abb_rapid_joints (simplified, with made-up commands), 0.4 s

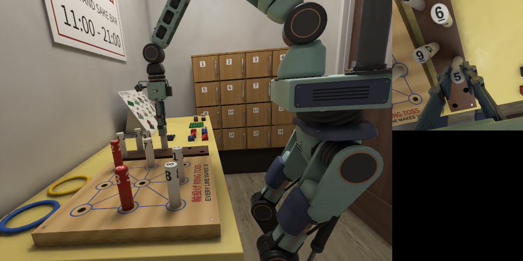R joints 9 41 8 106 -10 33 -5, 516 -22 83, 1 0 -100, 17 -99 0, 25. Torso joints 382. Base. Camera 232 685 255, 20 -95 -24, -98 -19 -8
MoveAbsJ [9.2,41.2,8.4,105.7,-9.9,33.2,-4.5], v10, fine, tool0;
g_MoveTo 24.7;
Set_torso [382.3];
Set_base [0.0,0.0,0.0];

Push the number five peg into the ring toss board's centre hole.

MoveAbsJ [10.5,33.4,10.0,105.1,-8.1,41.4,-6.0], v200, fine, tool0;
g_MoveTo 0.0;
Set_base [-0.1,-0.1,0.0];
